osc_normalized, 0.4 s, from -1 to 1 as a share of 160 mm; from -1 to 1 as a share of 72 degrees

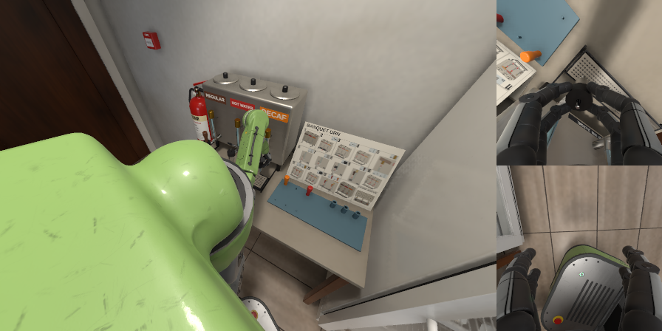R 224 -234 436, -3 -15 -99, -89 -45 9, 126, tips 18 -74 147, 18 74 147, -18 74 147, -18 -74 147. L 427 546 908, 16 7 -99, -92 37 -12, 20, tips 19 18 145, 18 -18 145, -18 -18 146, -18 19 146. Base. Head 58 46. Camera 74 71 1498, 37 59 -72, 85 -53 0

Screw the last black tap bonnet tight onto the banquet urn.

[0.000, 0.000, 0.000, 0.000, 0.000, 0.000, -1.00, 0.000, 0.000, 0.000, 0.000, 0.000, 0.000, 0.000, 0.000, 0.000, 0.000, 0.000, 0.000, 0.001, 0.002, -0.004, 0.101, 0.049, -0.634, 0.93, 0.000, 0.000, 0.000, 0.000, 0.000, -0.006, 0.000, 0.000, 0.000, 0.000, 0.000, 0.000, 0.000, 0.000, 0.000, 0.000, 0.000]
